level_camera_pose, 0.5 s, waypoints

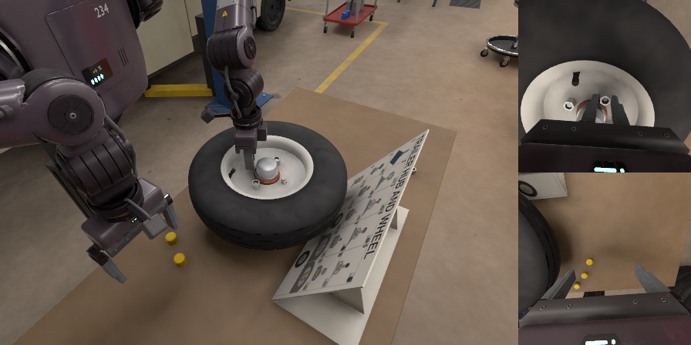R -212 443 264, -1 100 1, -55 1 -84, 110. L -42 505 546, 0 100 1, 7 -1 100, 23. Base. Camera 664, -3 71 71, 100 4 0
R447611316499600501445501416110 L490626387500600501507499600023 B500500500

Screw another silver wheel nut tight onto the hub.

R447611316499600501445500416110 L489624387500600500445500584023
